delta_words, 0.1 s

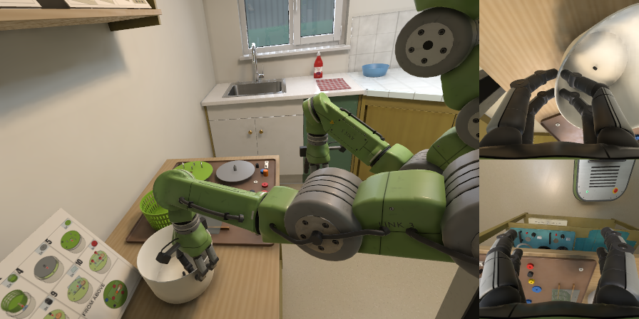R 196 510 702, 0 100 0, -4 0 -100, 126, tips 18 -74 147, 18 74 147, -18 74 147, -18 -74 147. L -165 546 426, 0 100 0, -79 0 61, 2, tips 18 9 146, 18 -9 146, -18 -10 146, -18 8 146. Base. Camera 647, -6 49 87, 99 12 0

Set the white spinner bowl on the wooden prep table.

R right 0 tipaway 0 L right 0 open 13t500509501i500491500m500491500r500511500
